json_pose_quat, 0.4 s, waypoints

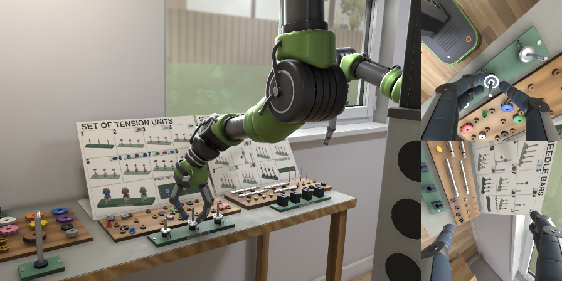R 457 -266 256, 69 -8 -72, 72 4 69, 126, tips 0 -75 146, 12 74 147, -12 74 147. L 385 241 49, -2 -2 -100, 67 74 -3, 24, tips 0 21 145, 12 -20 146, -12 -20 146. Base. Camera -420 669 423, 84 -50 -19, -51 -86 2
{"right": {"position": [0.457, -0.266, 0.256], "rotation": [0.295, 0.655, 0.657, 0.231], "gripper": 0.126, "thumb": [0.000, -0.075, 0.146], "index": [0.012, 0.074, 0.147], "middle": [-0.012, 0.074, 0.147]}, "left": {"position": [0.385, 0.241, 0.049], "rotation": [0.004, -0.359, -0.933, 0.014], "gripper": 0.024, "thumb": [0.000, 0.021, 0.145], "index": [0.012, -0.020, 0.146], "middle": [-0.012, -0.020, 0.146]}, "base": [0.000, 0.000, 0.000]}

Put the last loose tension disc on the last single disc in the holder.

{"right": {"position": [0.456, -0.266, 0.256]}, "left": {"position": [0.401, 0.260, 0.090], "rotation": [0.004, -0.343, -0.939, 0.014], "index": [0.012, -0.021, 0.146]}}
